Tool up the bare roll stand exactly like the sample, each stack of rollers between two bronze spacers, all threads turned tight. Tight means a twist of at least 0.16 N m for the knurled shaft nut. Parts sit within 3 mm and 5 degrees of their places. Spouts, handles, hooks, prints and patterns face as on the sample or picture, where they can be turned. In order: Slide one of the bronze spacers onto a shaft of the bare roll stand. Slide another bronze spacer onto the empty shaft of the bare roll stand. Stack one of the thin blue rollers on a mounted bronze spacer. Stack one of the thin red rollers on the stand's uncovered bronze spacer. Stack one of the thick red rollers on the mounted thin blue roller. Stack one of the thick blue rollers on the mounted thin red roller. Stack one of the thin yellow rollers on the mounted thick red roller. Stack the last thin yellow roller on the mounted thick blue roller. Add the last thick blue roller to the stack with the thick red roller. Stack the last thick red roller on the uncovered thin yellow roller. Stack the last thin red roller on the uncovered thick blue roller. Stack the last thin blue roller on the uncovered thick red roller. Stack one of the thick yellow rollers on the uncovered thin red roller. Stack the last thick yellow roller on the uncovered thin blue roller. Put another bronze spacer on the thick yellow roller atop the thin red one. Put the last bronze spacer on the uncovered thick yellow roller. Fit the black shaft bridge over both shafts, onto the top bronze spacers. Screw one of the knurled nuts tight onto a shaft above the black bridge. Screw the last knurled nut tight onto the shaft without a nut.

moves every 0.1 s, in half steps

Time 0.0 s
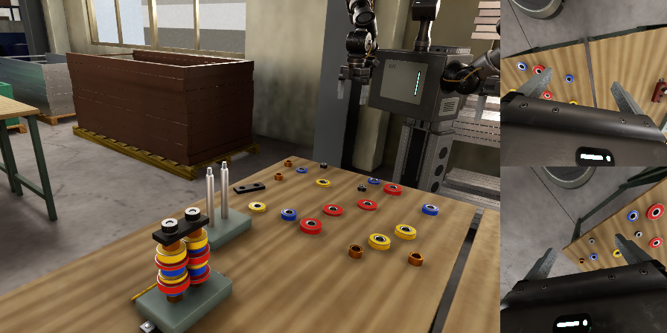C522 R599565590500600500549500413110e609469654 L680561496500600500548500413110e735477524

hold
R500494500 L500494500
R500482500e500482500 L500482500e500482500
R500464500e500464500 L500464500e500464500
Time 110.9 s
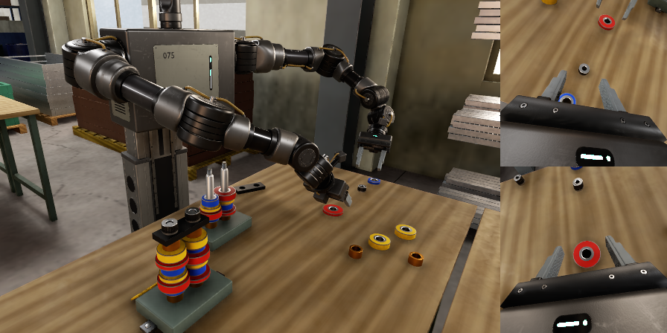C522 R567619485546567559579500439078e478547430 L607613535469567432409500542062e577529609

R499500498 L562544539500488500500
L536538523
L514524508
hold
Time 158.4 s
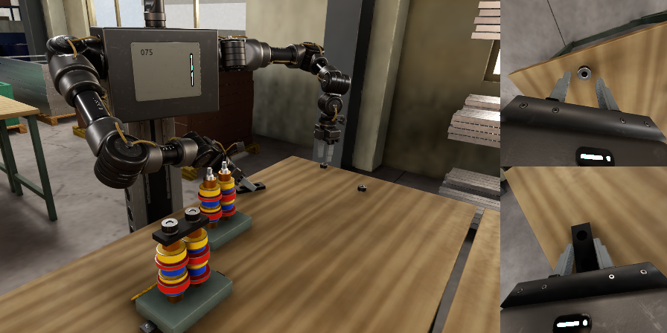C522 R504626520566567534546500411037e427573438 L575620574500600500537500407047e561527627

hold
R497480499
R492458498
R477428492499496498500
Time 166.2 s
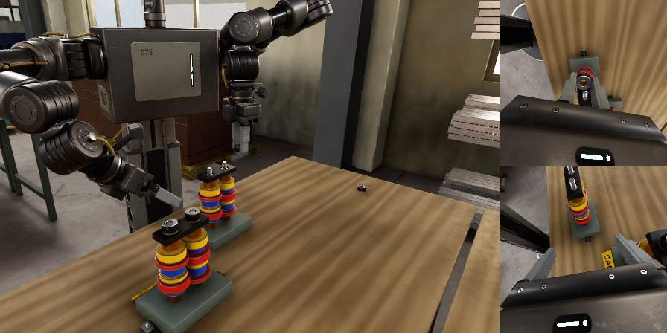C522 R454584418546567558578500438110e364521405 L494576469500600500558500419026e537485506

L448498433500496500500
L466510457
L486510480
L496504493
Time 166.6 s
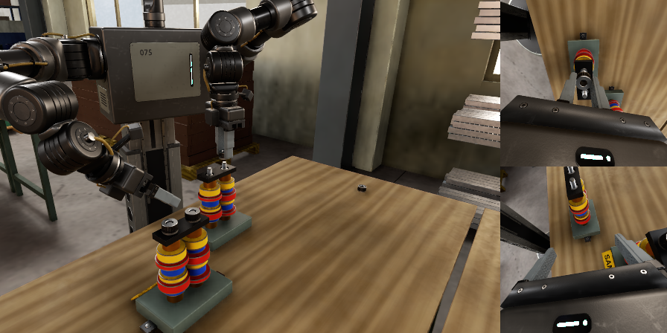C522 R454584418546567558578500438110e364521405 L486577459500600501560501420026e528487499

hold
hold
hold
L501508502497498499500
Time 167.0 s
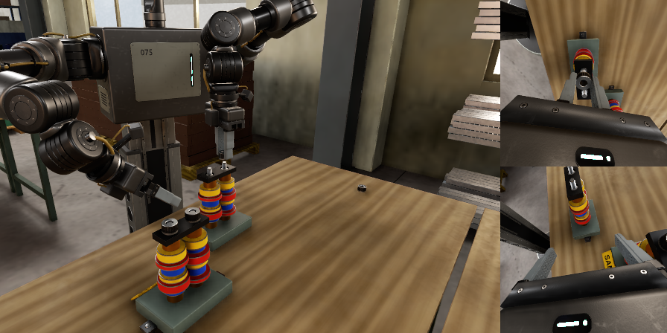C522 R454584418546567558578500438110e364521405 L486577459500600500560500420026e528487499

L501516502
L502522503
L503518501
L500512500
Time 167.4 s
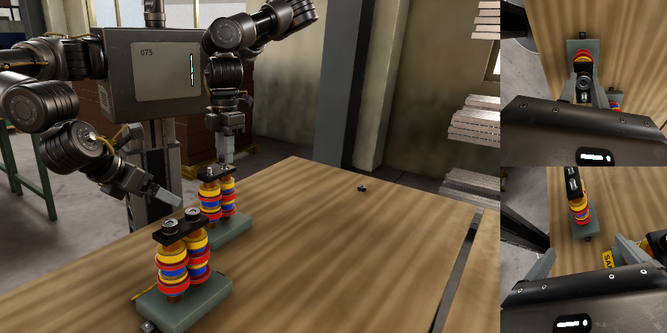C522 R454584418546567558578500438110e364521405 L486580459500600499561499420026e529489498

L500504500
hold
hold
L500500500500548500500e494488501
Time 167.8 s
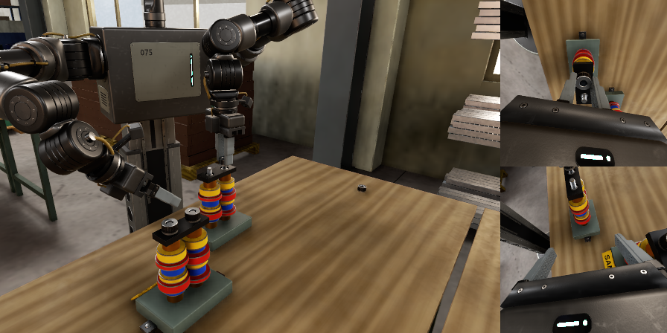C522 R454584418546567558578500438110e364521405 L486581459500600499559499420026e529490498

L500500500500596500500
L500500500500626500500
L500500500502628499500e486476503
L500500500501630497500
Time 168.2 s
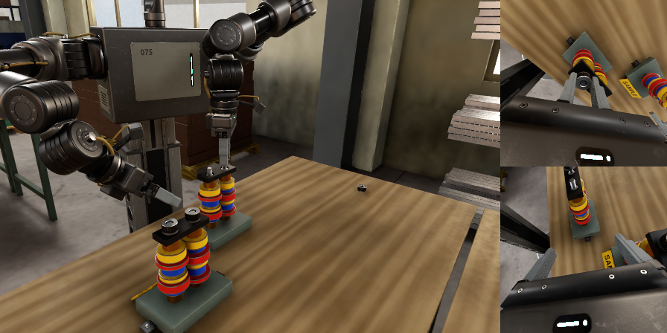C522 R454584418546567558578500438110e364521405 L486581459500600500483500401026e527486498

L500500500499630498500
L500500500500630500500e481474504
L501500502502628499500
L501500502501630497500
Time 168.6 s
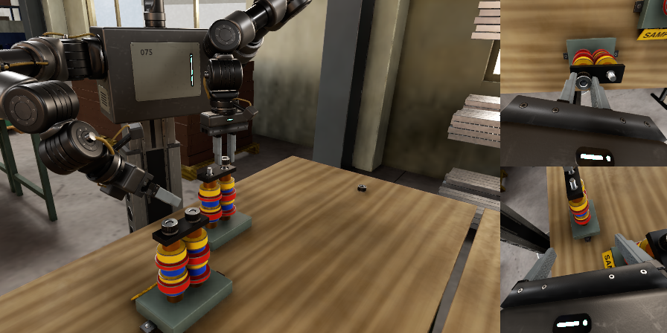C522 R454584418546567558578500438110e364521405 L486581458500600499414500449026e523481499

L501500502499630498500
L501500502501630497500e479476503
L501500502501628497500
L501500502501628497500
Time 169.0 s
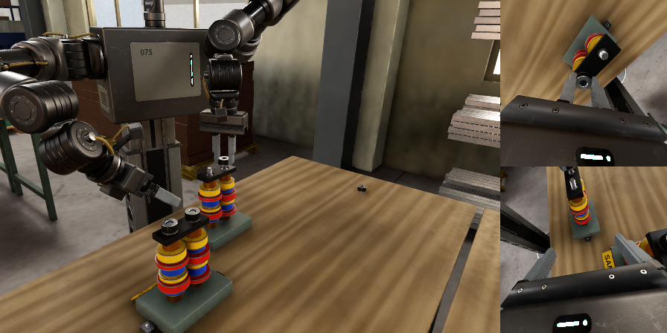C522 R454584418546567558578500438110e364521405 L485581458500600499405500532026e520477500

L501500502501630497500e474476503
L501500502501630497500
L501500502501630497500
L503500501499630498500e485488502
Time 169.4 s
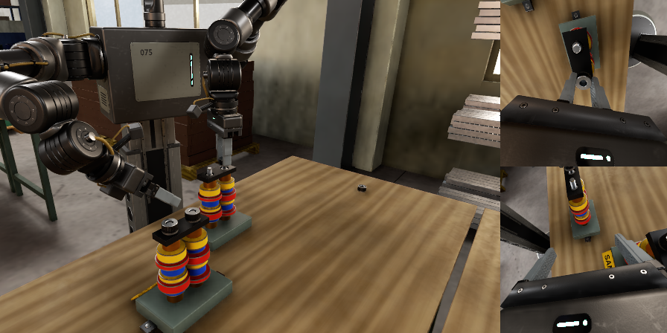C522 R454584418546567558578500438110e364521405 L485581459500600500463500593026e516473500

L503500501499630498500
L503500501499630498500e496496500
L503500501499630498500e500500500
L503500501499630498500
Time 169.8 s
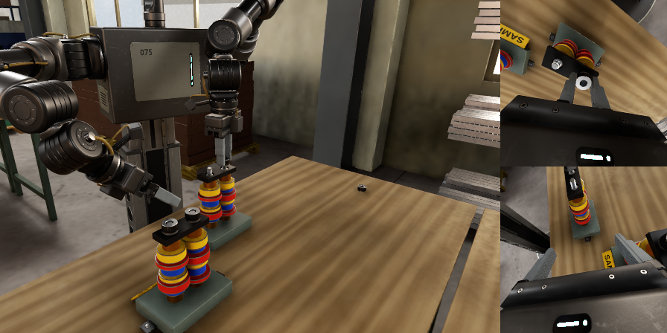C522 R454584418546567558578500438110e364521405 L485581459500600500547500588026e515472500

L503500501499622498510
L503500501499582498500
hold
hold
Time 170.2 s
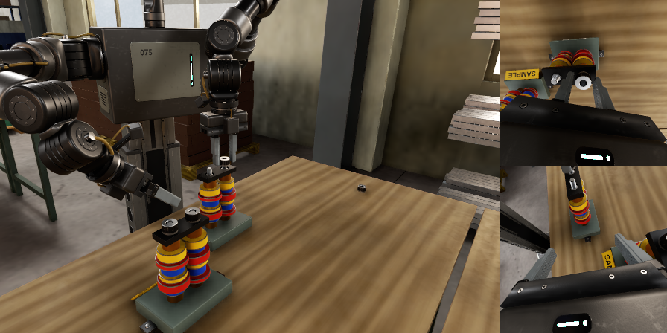C522 R454584418546567558578500438110e364521405 L486581459500600500582500557036e513471501

L502500499500500500500
L500500500
hold
hold
L500500500500450500500
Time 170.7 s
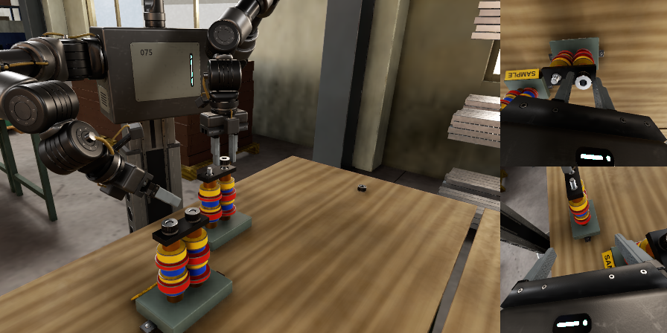C522 R454584418546567558578500438110e364521405 L486581459500600500582500557036e513471501

L500500500500402500500
L500500500498372501500
L500500500498368501500e521518497
L500500500500366500500
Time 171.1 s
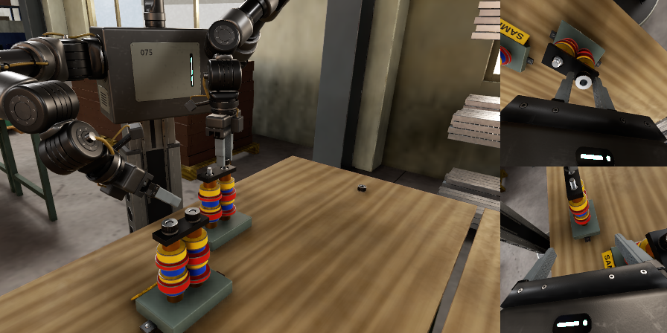C522 R454584418546567558578500438110e364521405 L486581459500600499523501597036e517474500

L500500500500368500500
L500500500500366500500
L500500500498366501500
L500500500498368501500e520520498
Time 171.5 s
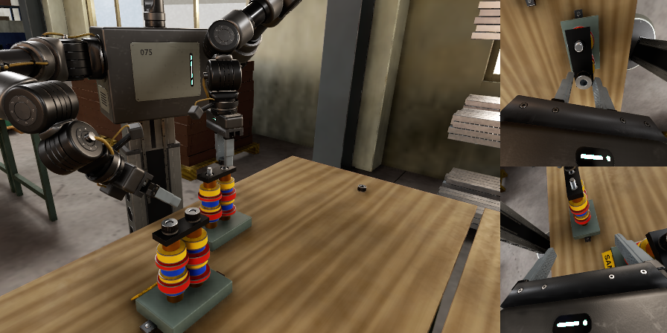C522 R454584418546567558578500438110e364521405 L486581459500600500439501579036e521479499

L501500502500368500500
L500498500500366500500
L500500500500366500500
L500500500498368501500e514522497
